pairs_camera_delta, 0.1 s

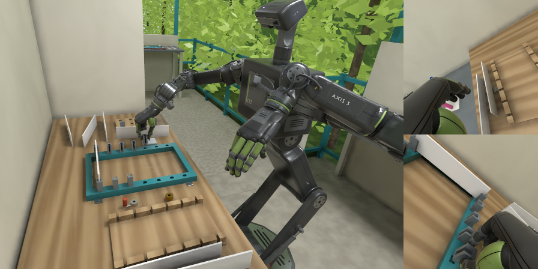R -248 9 1129, -8 90 44, -93 10 -37, 5, tips 15 33 125, 15 61 126, 7 44 64, -10 42 58, -22 41 52. L 113 65 641, -6 90 43, 79 -22 57, 96, tips 15 12 123, 21 -106 124, 4 -106 125, -13 -107 122, -28 -104 102. Base. Camera 1434, 7 -90 -43

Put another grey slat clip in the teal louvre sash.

R: position x=+0 y=+6 z=+4 rotation rx=-0.5 ry=-0.8 rz=+1.6 grip=-5 thumb thumb_x=+1 thumb_y=+8 thumb_z=-2 index index_x=+1 index_y=-7 index_z=-2 middle middle_x=+0 middle_y=+0 middle_z=+1 ring ring_x=+0 ring_y=+0 ring_z=+0 little little_x=+1 little_y=+0 little_z=+0 | L: position x=+0 y=+0 z=+0 rotation rx=+0.0 ry=+0.0 rz=+0.0 | base forward=+0 left=+0 turn_left=+0.0
